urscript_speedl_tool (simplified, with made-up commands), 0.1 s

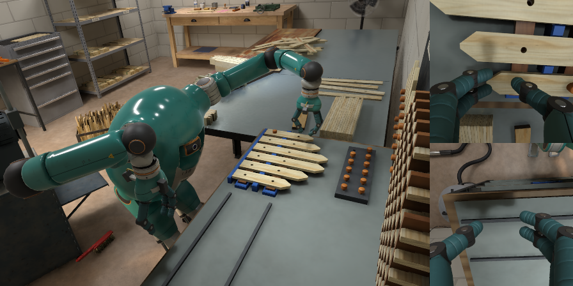R -191 546 580, 0 100 0, 46 0 89, 48, tips 0 -33 145, 12 32 147, -12 32 146. L 302 598 1073, -2 100 2, -88 -3 47, 24, tips 0 21 146, 12 -19 147, -12 -20 146. Base. Camera 691, -5 50 86, 100 9 0

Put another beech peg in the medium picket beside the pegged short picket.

right: speedl(in_tool([0.000, 0.000, 0.000, 0.00, 0.00, 0.00]), a=5)
right: rq_move(158)
right: set_thumb([0.000, 0.000, 0.000])
right: set_index([0.000, 0.000, 0.000])
right: set_middle([0.000, 0.000, 0.000])
left: speedl(in_tool([0.055, -0.224, -0.004, 0.12, -0.03, 0.00]), a=5)
left: rq_move(208)
left: set_thumb([0.000, 0.000, 0.000])
left: set_index([0.000, 0.000, 0.000])
left: set_middle([0.000, 0.000, 0.000])
set_base([0.000, 0.000, 0.00])
